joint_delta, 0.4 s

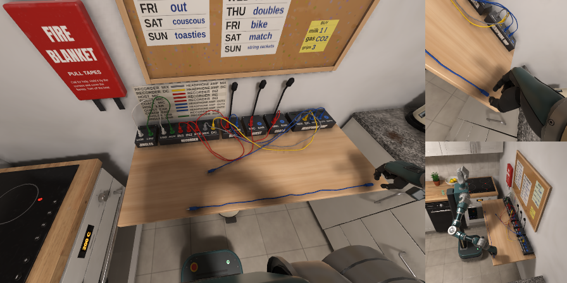R joints -46 52 57 87 79 -57 -41, 289 -664 982, 0 -19 -98, 100 0 0, 6, tips 16 32 124, 16 62 125, 7 43 74, -10 40 66, -22 39 60. Torso joints 812. Base. Head -7 52. Camera 125 -16 1527, 62 -7 -78, -12 -99 0

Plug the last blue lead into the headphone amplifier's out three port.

R510502479492495512500499t500500500i500500500m500500500r500500500l500500500 B500500500
